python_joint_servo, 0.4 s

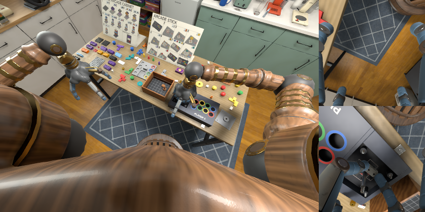R joints 47 74 -103 135 69 -92 23, 440 -104 868, 0 -1 -100, 40 92 0, 24, tips 0 -21 179, 138 0 165, 0 22 179, -132 0 169. L joints 95 80 -89 136 83 -98 91, 416 456 969, 0 0 -100, -64 -77 0, 195, tips 0 110 179, 110 0 179, 0 -110 179, -110 0 179. Torso joints 300. Base. Camera 84 18 1524, 41 4 -91, 11 -99 1
right.servo_j([0.816, 1.285, -1.803, 2.353, 1.209, -1.611, 0.402])
right.gripper.move(0.024)
right.move_thumb(0.000, -0.021, 0.179)
right.move_index(0.138, 0.000, 0.165)
right.move_middle(0.000, 0.022, 0.179)
right.move_ring(-0.132, 0.000, 0.169)
left.servo_j([1.661, 1.392, -1.559, 2.379, 1.452, -1.711, 1.586])
left.gripper.move(0.195)
left.move_thumb(0.000, 0.110, 0.179)
left.move_index(0.110, 0.000, 0.179)
left.move_middle(0.000, -0.110, 0.179)
left.move_ring(-0.110, 0.000, 0.179)
torso.move(0.300)
base.move(0.000, 0.000, 0.000)

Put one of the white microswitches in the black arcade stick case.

right.servo_j([0.825, 1.267, -1.841, 2.343, 1.168, -1.588, 0.384])
right.gripper.move(0.010)
right.move_thumb(0.000, -0.019, 0.177)
right.move_middle(0.000, 0.017, 0.176)
right.move_ring(-0.137, 0.000, 0.165)
